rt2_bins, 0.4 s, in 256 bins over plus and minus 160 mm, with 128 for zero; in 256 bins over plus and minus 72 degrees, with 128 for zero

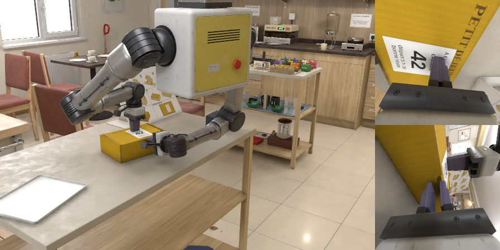R 289 16 69, 99 -4 -15, 15 -1 99, 13. L 415 11 93, 1 0 -100, 100 -4 1, 0. Base. Camera -955 973 665, 69 -65 -32, -68 -73 0

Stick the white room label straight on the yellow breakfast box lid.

0 128 128 128 128 128 128 219 95 129 127 128 128 128 255 128 128 128
